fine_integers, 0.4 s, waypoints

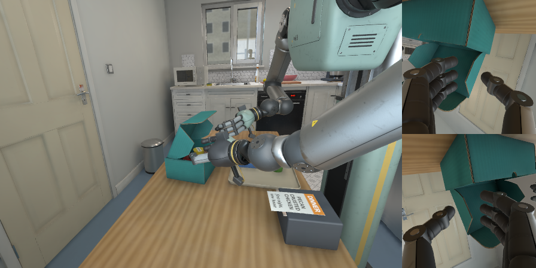R 389 -82 121, 90 29 -32, -27 96 11, 39, tips 0 -31 145, 23 26 147, 0 25 147, -23 25 146. L 461 153 125, 63 -72 -30, 72 68 -12, 36, tips 0 28 145, 23 -26 147, 0 -25 147, -23 -26 146. Base. Camera 425 684 359, 6 -95 -32, -100 -5 -4
38872,-8178,12055,-1820,18934,2918,3876,0,-3142,14478,2303,2576,14667,0,2504,14690,-2303,2517,14643,46071,15337,12476,6869,18057,-6673,3585,0,2824,14451,2303,-2573,14660,0,-2531,14659,-2303,-2560,14620,0,0,0

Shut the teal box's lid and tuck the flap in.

37862,-9312,12289,-1807,18918,2926,3595,0,-2742,14478,2303,2659,14678,0,2578,14714,-2303,2602,14620,45884,16892,12730,6881,18043,-6686,3692,0,2865,14456,2303,-2657,14665,0,-2620,14654,-2303,-2641,14614,-2,-16,-3
